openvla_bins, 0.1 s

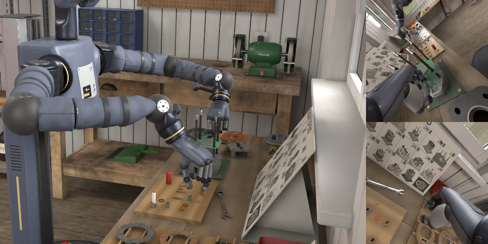R 35 162 1172, -4 96 29, 97 11 -23, 10, tips 15 29 125, 15 65 126, 7 43 74, -10 40 66, -21 39 59. L 104 58 1649, -6 98 20, 22 -19 96, 0, tips 18 -37 106, 19 -54 108, 6 -44 69, -10 -41 61, -21 -40 55. Base. Camera 608, 4 -96 -29

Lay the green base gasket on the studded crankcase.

128 128 128 128 128 128 26 128 128 128 128 128 128 128 128 128 128 128 128 128 128 128 128 135 130 128 128 128 0 128 128 128 128 128 128 128 128 128 128 128 128 128 128 128 128 128 128
